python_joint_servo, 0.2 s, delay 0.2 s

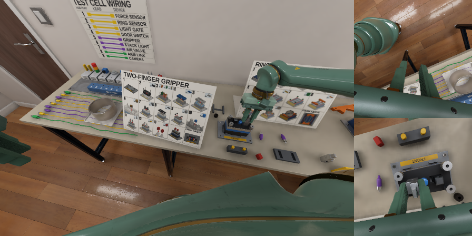R joints 102 77 -115 104 -111 97 -159, 360 -417 113, -22 11 -97, 43 90 0, 22. L joints 92 73 -62 137 159 -137 52, 304 295 296, 0 0 -100, 91 40 0, 25. Torso joints 375. Base. Camera 125 -18 553, 59 -15 -80, -25 -97 0
right.servo_j([1.788, 1.342, -2.007, 1.821, -1.938, 1.698, -2.781])
right.gripper.move(0.022)
left.servo_j([1.599, 1.276, -1.083, 2.389, 2.784, -2.390, 0.904])
left.gripper.move(0.025)
torso.move(0.375)
base.move(0.000, 0.000, 0.000)

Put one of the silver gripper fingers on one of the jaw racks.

right.servo_j([1.787, 1.349, -2.008, 1.819, -1.940, 1.699, -2.790])
right.gripper.move(0.000)
